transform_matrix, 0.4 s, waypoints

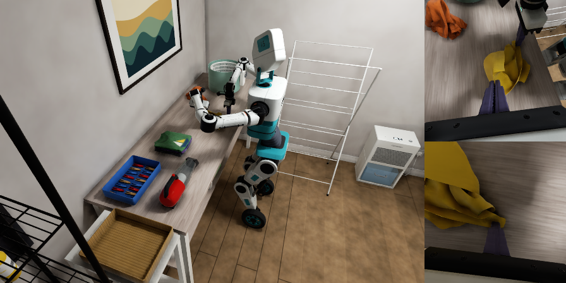R 328 -110 14, 0 0 -100, 0 -100 0, 0. L 456 89 128, -1 -50 -87, -100 0 1, 2. Base. Camera -154 1512 1111, 28 -73 -62, -93 -36 0
right matrix: 1.000 0.005 -0.002 0.328 0.005 -1.000 0.003 -0.110 -0.002 -0.003 -1.000 0.014; gripper: 0.000
left matrix: 0.002 -1.000 -0.006 0.456 -0.867 0.001 -0.499 0.089 0.499 0.006 -0.866 0.128; gripper: 0.002
base: 0.000 0.000 0.000

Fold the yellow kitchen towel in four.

right matrix: 0.999 -0.039 -0.004 0.328 -0.039 -0.999 -0.005 -0.110 -0.003 0.005 -1.000 0.029
left matrix: 0.001 -1.000 -0.007 0.456 -0.867 0.002 -0.499 0.089 0.499 0.007 -0.867 0.128
